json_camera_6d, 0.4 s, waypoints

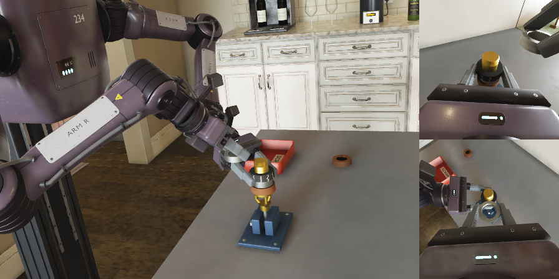R 56 24 888, 66 49 56, 51 25 -82, 47. L 118 82 949, 53 56 -63, -85 29 -44, 55. Base. Camera 582, -13 -92 -36
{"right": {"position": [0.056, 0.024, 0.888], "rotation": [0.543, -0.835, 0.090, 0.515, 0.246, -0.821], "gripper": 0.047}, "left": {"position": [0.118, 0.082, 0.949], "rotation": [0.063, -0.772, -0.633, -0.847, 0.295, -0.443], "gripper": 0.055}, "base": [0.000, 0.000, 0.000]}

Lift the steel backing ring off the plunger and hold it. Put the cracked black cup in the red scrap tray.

{"right": {"position": [-0.003, 0.043, 0.855], "rotation": [0.543, -0.835, 0.090, 0.516, 0.247, -0.820], "gripper": 0.036}, "left": {"position": [0.116, 0.054, 0.937], "rotation": [0.065, -0.771, -0.633, -0.845, 0.296, -0.447], "gripper": 0.043}, "base": [0.000, 0.000, 0.000]}
